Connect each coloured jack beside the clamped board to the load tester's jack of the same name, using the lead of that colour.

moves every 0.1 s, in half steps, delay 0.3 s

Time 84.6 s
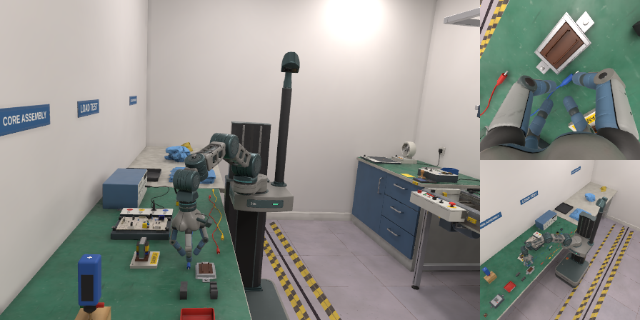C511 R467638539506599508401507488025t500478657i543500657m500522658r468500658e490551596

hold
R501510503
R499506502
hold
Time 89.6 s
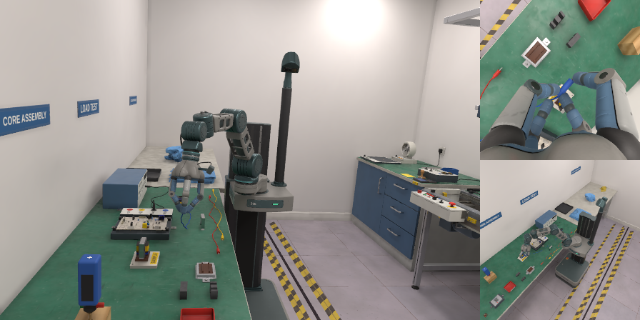C511 R459589534491594467401487489003t500487657i544500657m500509657r468500658e497522621

R420504596504492508500
R427518599509490510500
R432526603515488512500
R438532605522484516500
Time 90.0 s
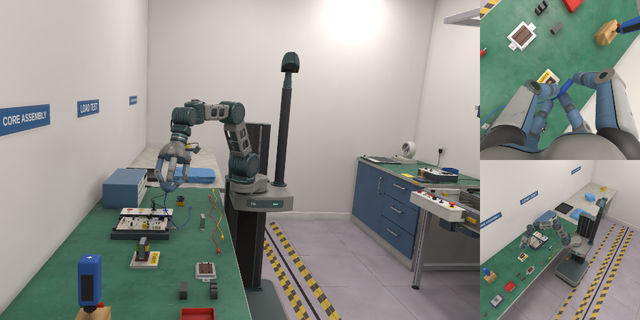C511 R442580548487590458403480488003t500487657i544500657m500509657r468500658e493517634

R446536606526480522500
R454540609533476527500
R462540610540472530500
R472542611548468532500t500501501m500496498
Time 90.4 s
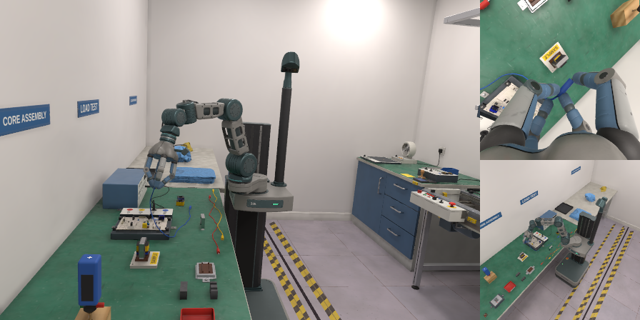C511 R428586570482592467407472475003t500487657i544500657m500509657r468500658e492515641

R481542615554464533500t500503501m500494497
R491540618557462531500
R497538618556462527500t500506499
R501534620554466522500t500507497
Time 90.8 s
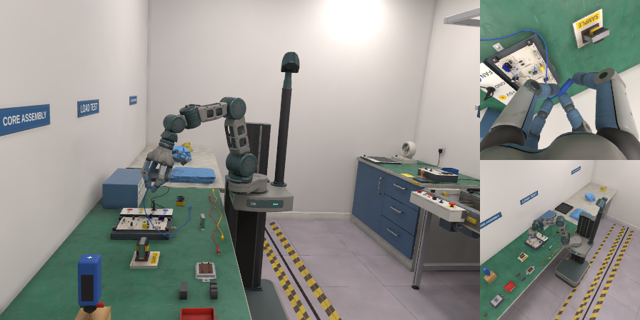C511 R420594594467593487423465447004t500486658i544500657m500509657r468500658e498513643

R505530621551468519500t500506497
R504532623544474514500
R504536623535480509500
R502546610528484506500
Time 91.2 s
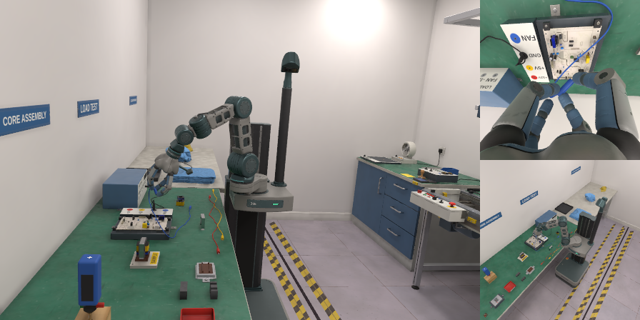C511 R418602619451586510446479419003t500488659i544500657m500509657r468500658e504512646

R502562588520488503500
R502568558513494500500e464508476
R502562530e464512465
R503540510502500501500
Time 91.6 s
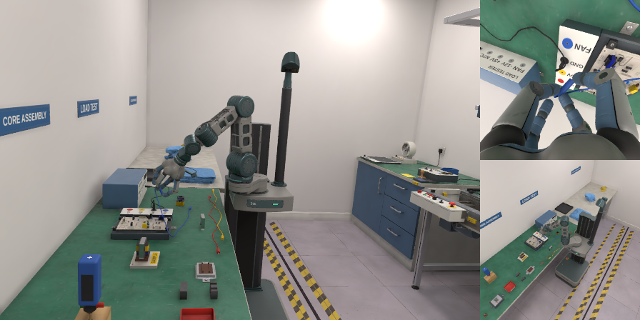C511 R419610643443579522460496408003t500488659i544500657m500509657r468500658e502512650

R501518503
hold
hold
hold
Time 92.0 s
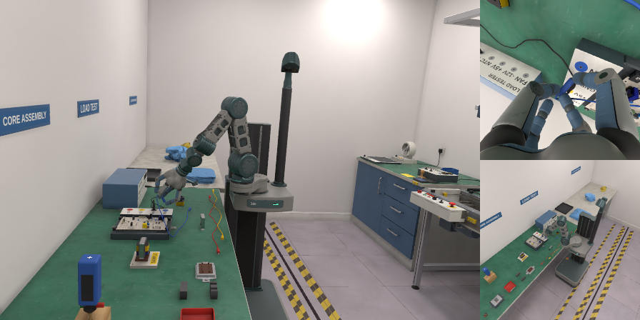C511 R419621649442578524462500408003t500488659i544500657m500509657r468500658e496513645

R494514498503500503500
R491526497504502508500e471516468
R493528495e477518470
R498518499e490512481
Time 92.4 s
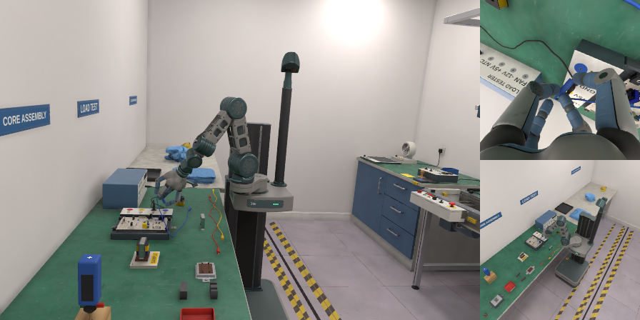C511 R419622649442578524462500408003t500488659i544500657m500509657r468500658e495514644

hold
R500502500
R500502500
hold
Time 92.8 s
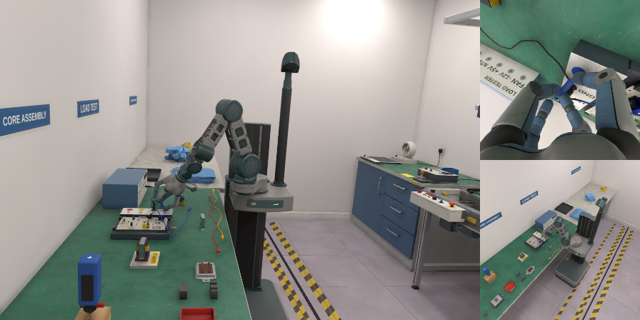C511 R418626649440576526461500408003t500488659i544500657m500509657r468500658e492516639

hold
R500498500
R502494501
R502496501
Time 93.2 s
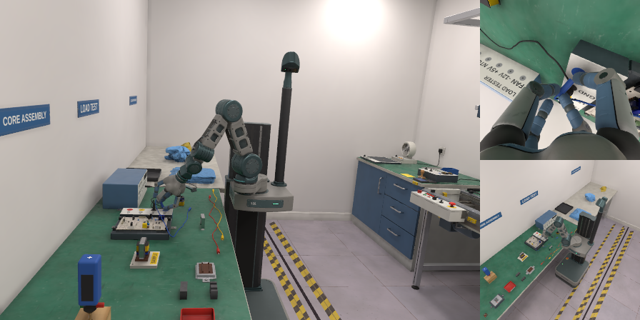C511 R418626649440576525461500408003t500488659i544500657m500509657r468500658e492516640

R503500499e509502499
R505506498e508506495
R508506495e509504493
R515500493499500497500e516498497
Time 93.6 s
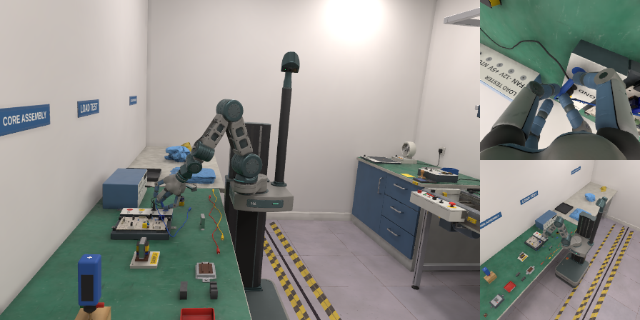C511 R418626649440576525461500408003t500488659i544500657m500509657r468500658e493516640

R520494492e525494501
R522492491496500492500e527492508
R520496492494500487500e521492512
R511498493494500483500e516494514
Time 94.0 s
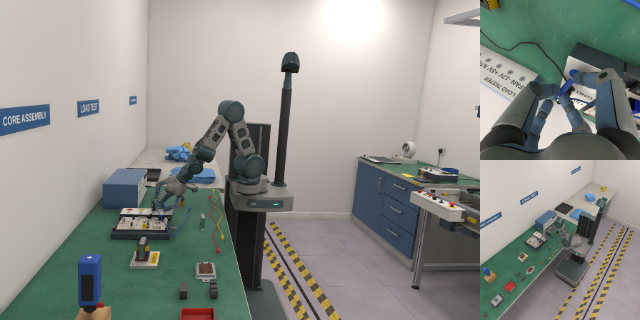C511 R420626648441577525461500408003t500488659i544500657m500509657r468500658e496516639

R508500496492500480500t500500499m500495498e507494515
R503500497492500480500t500498499m500494497
R500498500492500482500t500497500m500494497
R497500501496500488500t500499499m500495497
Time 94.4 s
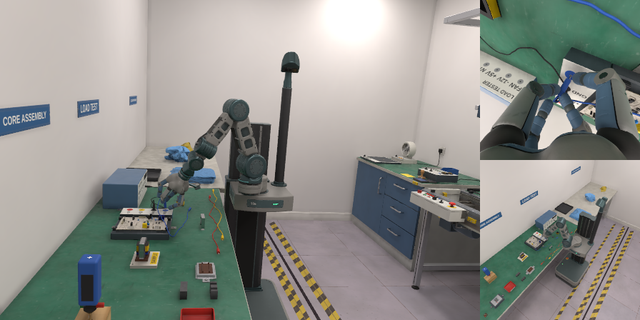C511 R424625646448582522461500408001t500489658i544500657m500509657r468500658e500515642

R500500500498500495500t500501499
Rt500503499m500499499
Rt500505499m500500499
Rm500502500
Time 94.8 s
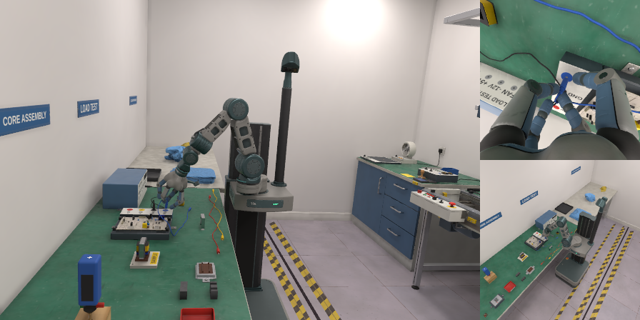C511 R424625646457588519461500408000t500486658i544500657m500504654r468500658e499514644

Rt500499500i488500500m500506503r512500500
Rm500506503
Ri488500500r513500500
Ri488500500r506500499
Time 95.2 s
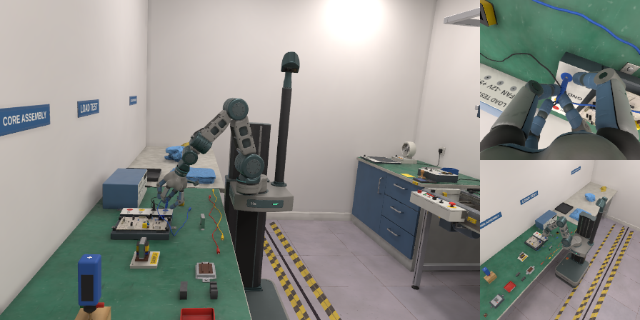C511 R424625646457588518461500408000t500489657i543500657m500506654r468500658e499514644

Ri488500500r506500500
Ri488500500r504500500
Rt500498500i490500500m500505501
Rt500498500i491500500
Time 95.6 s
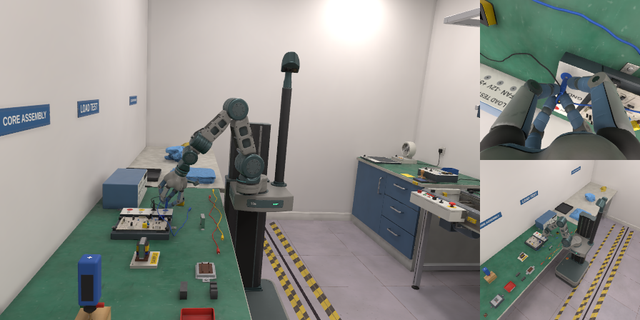C511 R424625646457588518461500408005t500487657i527500658m500511657r481500658e499514644

Ri491500498
R499500502t500499500i491500498m500501500r502500499
Ri492500497
Ri492500497
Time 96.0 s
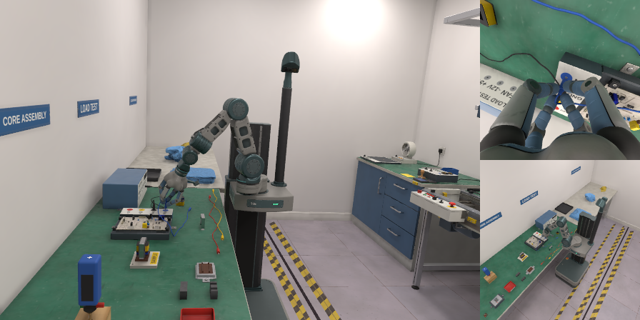C511 R424625646457588518461500408011t500484658i519500659m500515658r483500658e499514644

R502500501t500501499r503500498
Ri493500497
Rt500502499i494500497
Ri494500496r503500499
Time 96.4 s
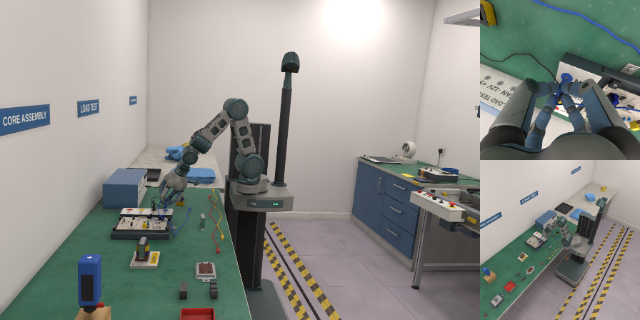C511 R424625646457588518461500408013t500483658i516500659m500515658r483500658e499514644

Rt500502499
Ri495500497
Rt500503499r503500499
Ri496500498
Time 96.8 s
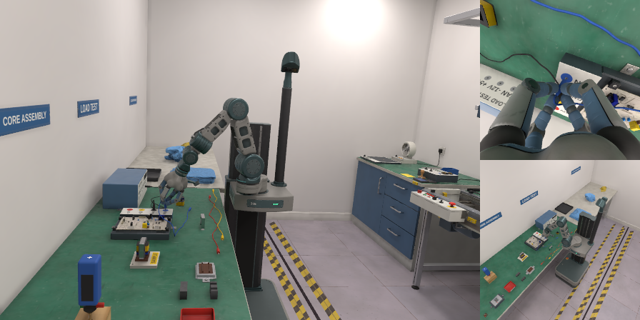C511 R424625646457588518461500408012t500483658i514500657m500515658r484500657e499514644

hold
Ri497500498r503500499
hold
Rt500503499
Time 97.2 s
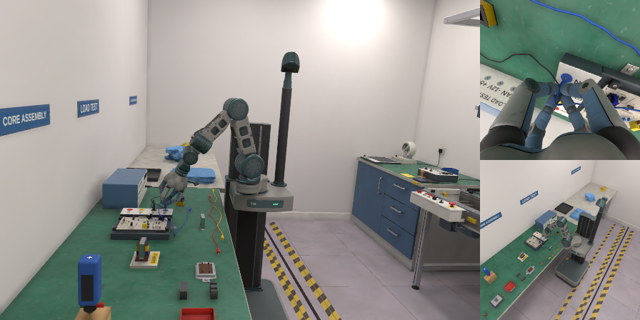C511 R424625646457588518461500408012t500484657i514500657m500515658r485500657e499514644

hold
hold
Ri498500499m500497500r504500499
Rt500501500i501500500m500495500r505500500
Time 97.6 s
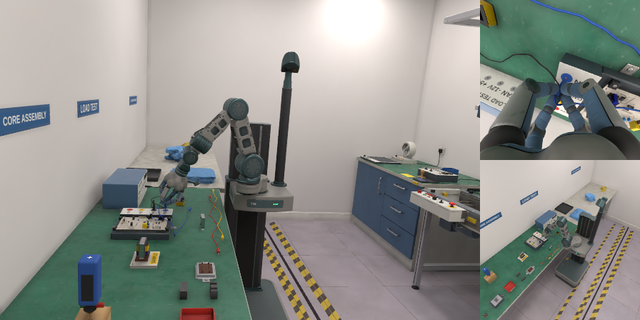C511 R424625646457588518461500408011t500484657i515500657m500515658r485500657e499514644

Rt500499500m500495500
Rm500494500r505500500
Rm500494499r506500499
Rt500501500i500500501m500493499r507500499
